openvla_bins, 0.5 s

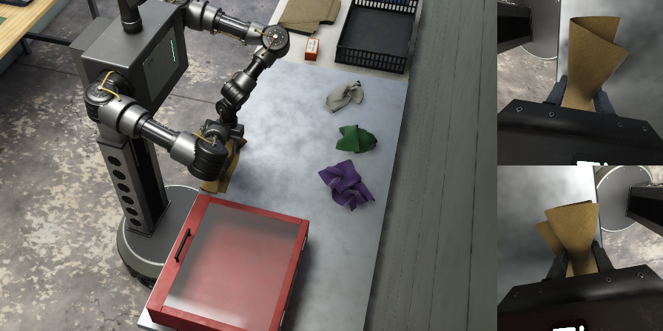R -124 37 1956, 7 53 84, -95 -23 22, 44. L -79 -66 2038, -2 74 68, 95 23 -22, 46. Base. Camera 1545, -3 -64 -77

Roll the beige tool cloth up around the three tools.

127 128 128 128 127 128 59 129 128 128 128 127 128 69 128 128 128
